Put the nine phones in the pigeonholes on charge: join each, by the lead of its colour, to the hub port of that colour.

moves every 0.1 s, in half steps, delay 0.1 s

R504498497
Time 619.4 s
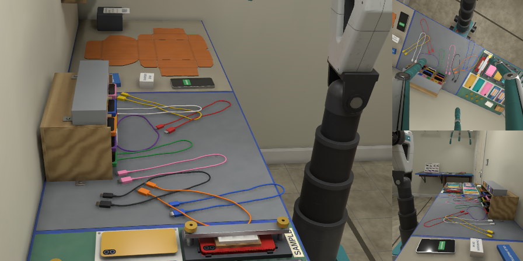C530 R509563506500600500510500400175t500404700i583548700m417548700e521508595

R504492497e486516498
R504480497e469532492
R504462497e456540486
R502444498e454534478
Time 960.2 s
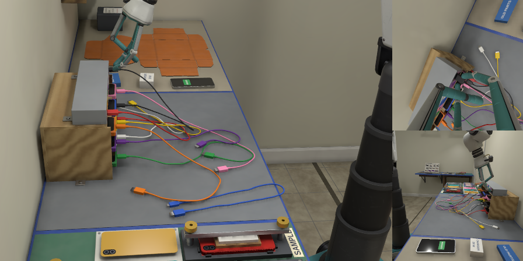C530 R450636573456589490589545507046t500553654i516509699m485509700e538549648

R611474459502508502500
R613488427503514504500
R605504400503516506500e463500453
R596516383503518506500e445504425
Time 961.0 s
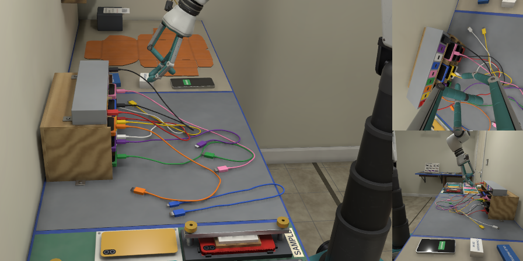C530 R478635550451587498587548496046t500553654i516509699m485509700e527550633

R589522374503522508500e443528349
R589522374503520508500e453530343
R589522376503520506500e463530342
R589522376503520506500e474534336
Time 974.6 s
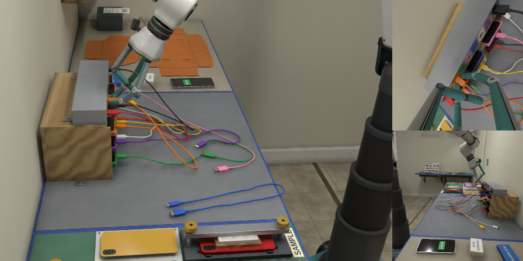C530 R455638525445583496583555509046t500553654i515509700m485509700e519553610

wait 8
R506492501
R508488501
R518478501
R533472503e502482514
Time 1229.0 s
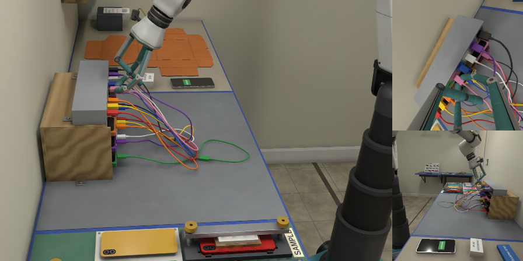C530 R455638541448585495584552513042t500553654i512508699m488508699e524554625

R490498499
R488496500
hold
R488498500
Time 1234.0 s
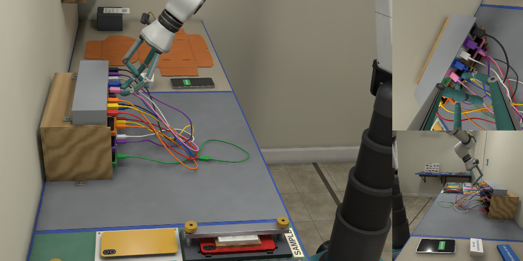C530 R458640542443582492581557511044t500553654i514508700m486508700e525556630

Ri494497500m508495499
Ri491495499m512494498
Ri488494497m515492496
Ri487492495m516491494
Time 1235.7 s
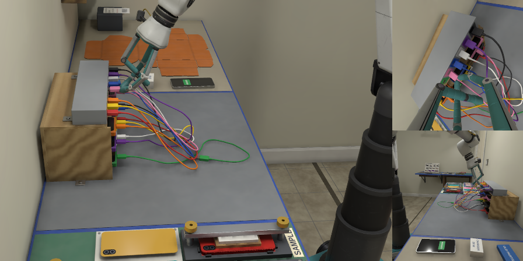C530 R459639542451587493586550512033t500553654i508503700m492503700e525555628

R483492496
R481492497
R481492497
R481492497
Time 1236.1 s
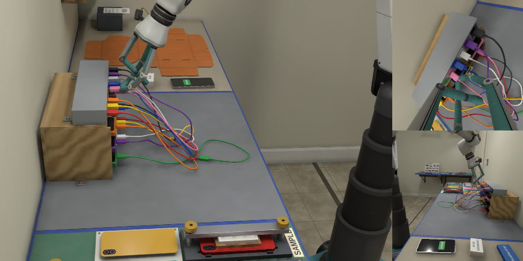C530 R458638542451587493586549512036t500553654i507507700m492507700e525555628

R481494497
hold
hold
hold
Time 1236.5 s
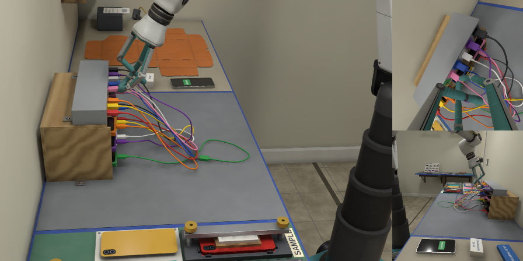C530 R457638542452587493586549512037t500553654i507508700m492508700e524555628

hold
R496496499
R500498500
R504500499
R506500499
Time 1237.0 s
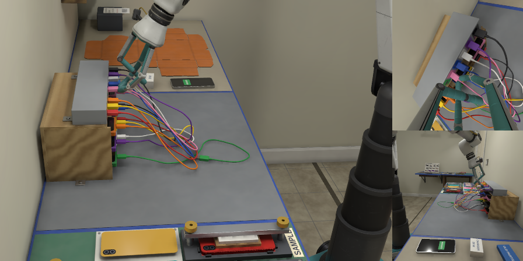C530 R457639542451587493586549512035t500553654i507506700m492506700e525555628

hold
R502498500
hold
hold
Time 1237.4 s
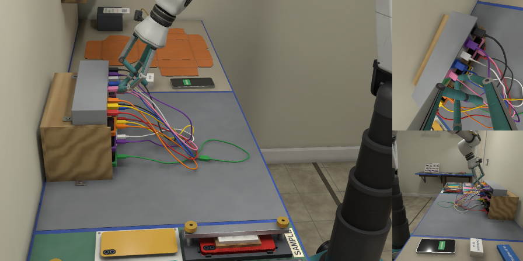C530 R458639542451587493586550512033t500553654i507503700m491503700e525556628

hold
Ri513507500m491506500
Ri511507499m488508500
Ri511506499m488507500
Ri504503500m495503500
Ri499500501m502499500
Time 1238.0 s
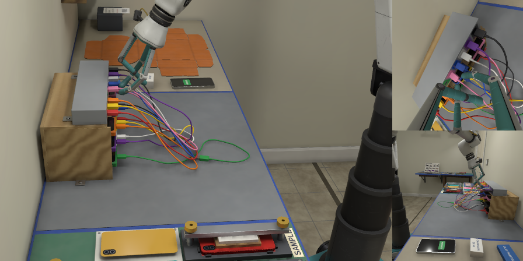C530 R457639542450587493586550512049t500553654i517509699m481510700e525555628

Ri498499501m504498500
Ri497499500m504499500
hold
Ri499500500m501500500
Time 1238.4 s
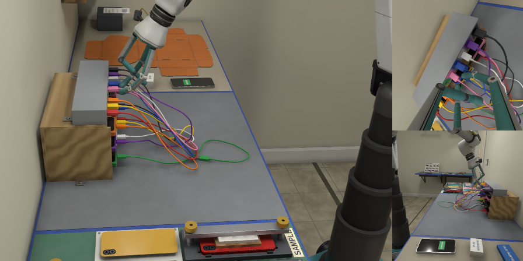C530 R457639542450587493586550512046t500553654i515509699m485509700e525555628

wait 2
R504490499
R506484499
R508476503e505486509
R509472507500500502500e509490517
R507476523499500508500e514492528
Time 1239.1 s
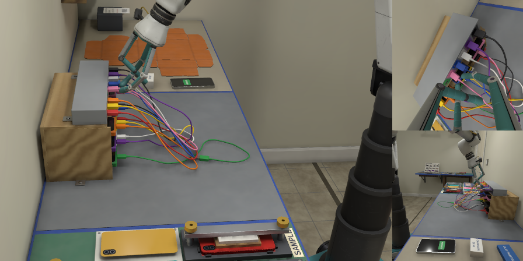C530 R458637542450586493586550512046t500553654i515509699m485509700e525554629

R506486538498500514500
R503500546498500516500
R502508544498500516500
R500514530
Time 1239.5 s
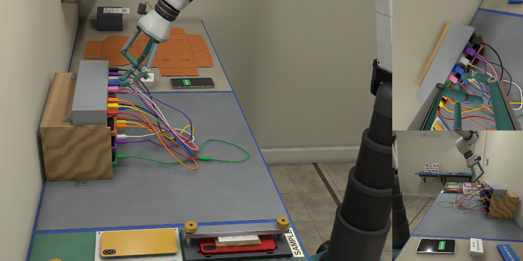C530 R458635548445583492582556511046t500553654i515509699m485509700e528554635

R498520516499500506500
R499518506
R498518500
R500512500
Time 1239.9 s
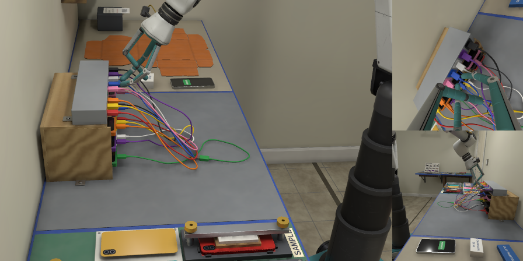C530 R457638550442581492580559511046t500553654i515509699m485509700e529556637

hold
hold
hold
R504498499
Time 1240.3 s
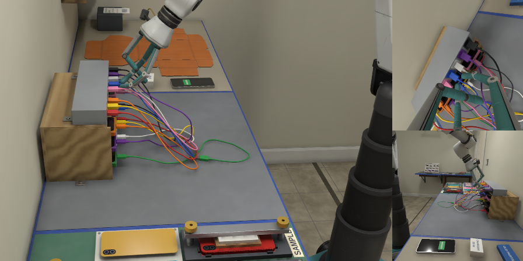C530 R457639551442581492580559511046t500553654i515509699m485509700e529556637

hold
hold
Ri490494500m510494500
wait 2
Rm505497499
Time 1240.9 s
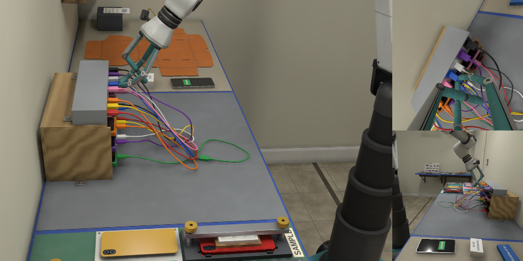C530 R457640551442581492580559511034t500553654i508504700m492505700e529556637

Ri495498499m507496498
Ri494498499m509495497
Ri492497498m511494496
Ri490497497m513493495
Ri489497496m515492493
Ri488497495m517491492
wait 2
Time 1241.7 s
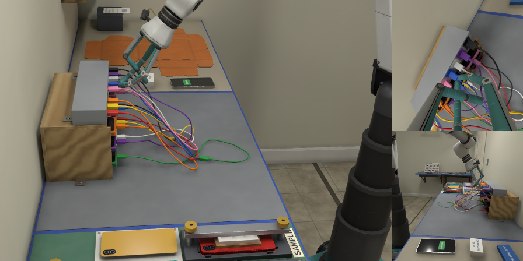C530 R457640550442581491580558511033t500553654i507503700m492503700e529556637

R500496498
R500494498
R495492497
R493492497
R490490497
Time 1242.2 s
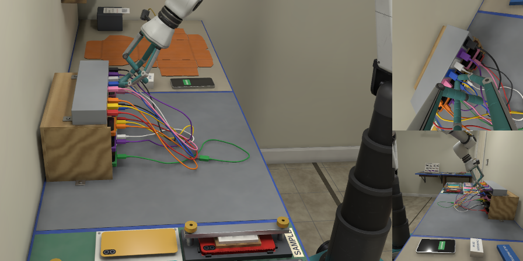C530 R457639550442581492580558511033t500553654i508503700m493504700e529556637

R486492498i496500499m503499499
R483492496i494499499m504497499
R483492496i492497498m505494498
Ri491492496m509489496
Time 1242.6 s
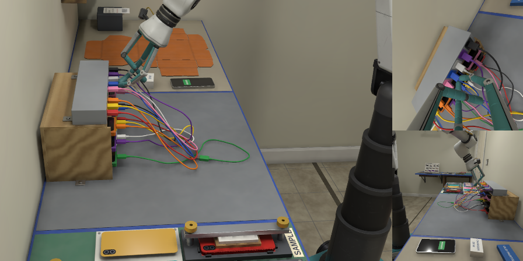C530 R456639550443581492581558511037t500553654i507508701m491508701e529556636

Ri489487495m512484494
Ri488483494m515479492
R488496498
hold
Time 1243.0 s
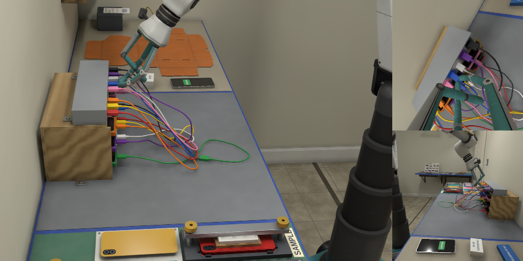C530 R456639550443582492581557512035t500553654i507506700m491506701e529556636

hold
R492496499
R498498500
R504502501
R506502501
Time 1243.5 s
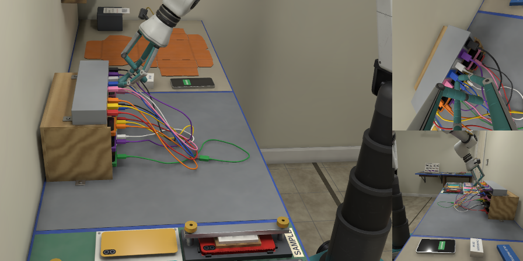C530 R457639550443582492581557512034t500553654i507503700m491503701e529556636

hold
R502498500
hold
hold
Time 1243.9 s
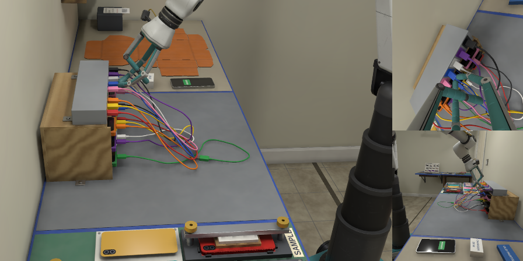C530 R458640550443581492581558511033t500553654i507498700m491498700e529557637

hold
Ri511506500m491505500
Ri511506498m488507499
Ri510506498m489506499
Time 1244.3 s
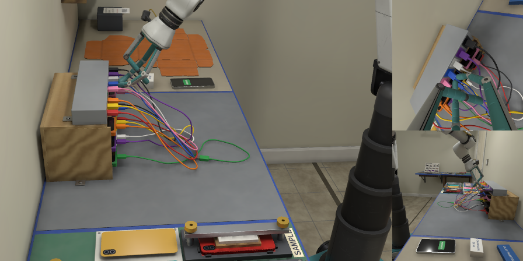C530 R457640550442581492580558511037t500553654i510500699m488500699e529557637

Ri507505500m491506500
Ri501504502m501504501
Ri498503502m504503501
Ri497502501m505502500
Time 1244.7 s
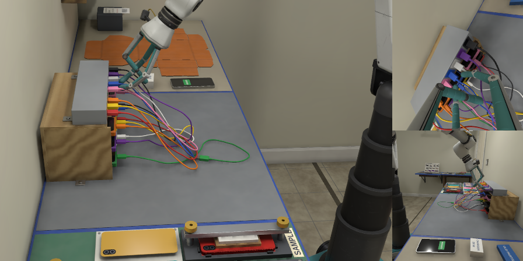C530 R457640550442581492580559511049t500553654i518506699m480506700e529557637

Ri498501500m503501500
Ri499501500
Rm501501500
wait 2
R504490499
R506484499
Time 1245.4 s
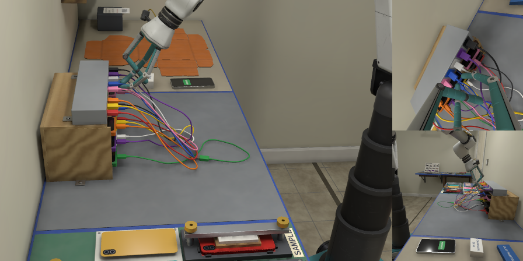C530 R457640550442581492580559511046t500553654i516508699m485509700e529557637

R510474501
R516466500
R535458501
R555452502
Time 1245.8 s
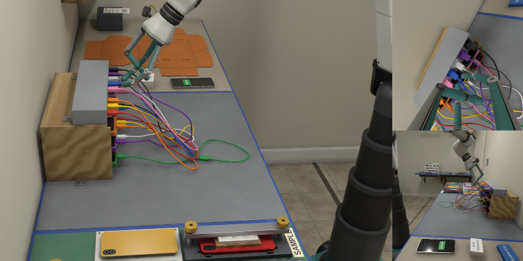C530 R458637550442581492580559511046t500553654i516508699m485509700e530556638

R581454500500502500500e518484526
R600460495
R617470485500506500500
R628482477502508500500
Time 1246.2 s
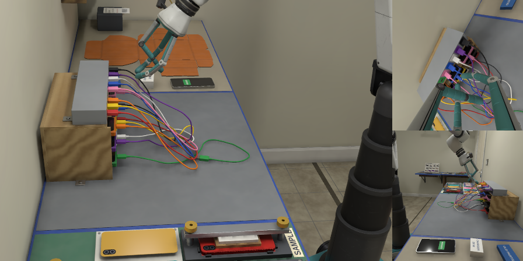C530 R471630550442581492580559510046t500553654i516508699m485509700e532553641

R635492470502512500500
R638500466502512500500
R638510464500514498500e467492442
R638520462500514498500e461496425
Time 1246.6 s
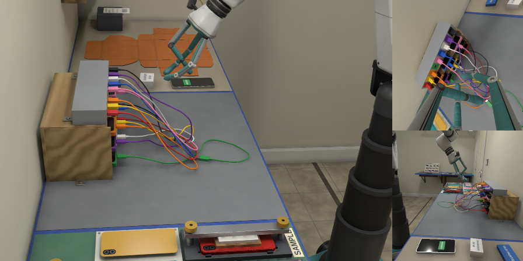C530 R489629546441581495581559506046t500553654i515508699m485509700e530552637

R634536462500516498500e456504403
R628552461502516498500e453520388
R620568462502518498500e454536381
R612578463500516498500
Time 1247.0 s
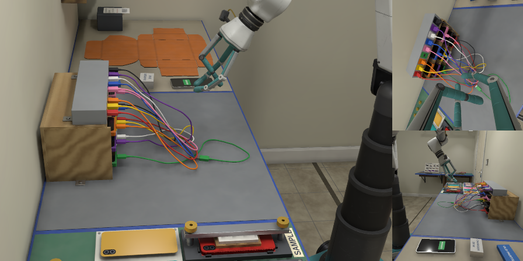C530 R508635540442581500581558500046t500553654i515508699m485509700e523552623

R604586467500516500500
R592594468500516500500e477572382
R571600473500514500500e487574401
R547602479500512498500e497572428
